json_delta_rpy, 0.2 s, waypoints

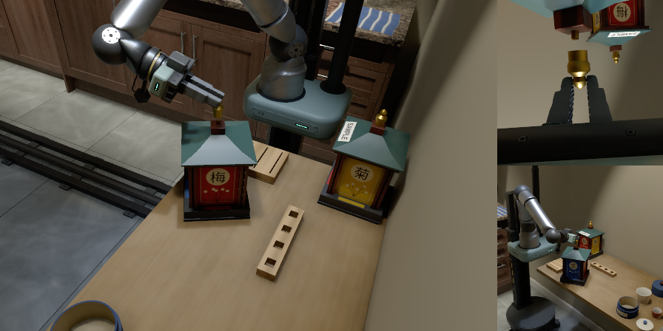R 525 13 282, -20 91 -35, -98 -22 -1, 14. Camera 1120 321 686, -71 -27 -65, -41 91 8

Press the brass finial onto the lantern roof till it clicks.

{"arm": {"position": {"x": 0.2, "y": 0.1, "z": -4.8}, "rotation": {"roll": 0.5, "pitch": 0.2, "yaw": -0.3}, "grip": 0.00}}
